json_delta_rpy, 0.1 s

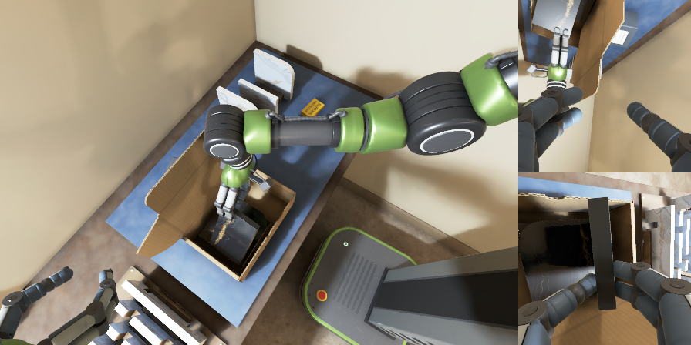R 527 135 177, -11 58 -81, 4 82 58, 10, tips 0 -13 144, 12 14 146, -12 14 146. L 578 364 419, 30 -72 -63, 93 38 1, 43, tips 0 31 145, 12 -30 147, -12 -30 147. Base. Camera 358 244 795, 24 -33 -91, -85 -52 -4

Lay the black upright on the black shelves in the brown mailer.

{"right": {"grip": 0.00}, "left": {"position": {"x": -0.1, "y": 0.0, "z": -4.7}, "grip": 0.35}}
